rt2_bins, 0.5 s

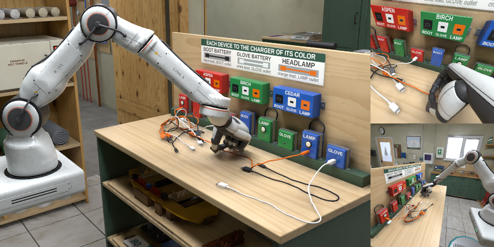R 674 -182 11, 3 45 -89, 100 -1 2, 0, tips 25 57 155, 27 74 158, 9 62 93, -14 58 83, -30 58 75. Base. Camera -276 -1300 570, 55 78 -30, 81 -58 -2

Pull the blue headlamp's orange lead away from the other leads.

0 97 70 131 128 128 94 254 128 128 128 128 127 128 128 129 126 128 130 127 128 128 127 128 128 128
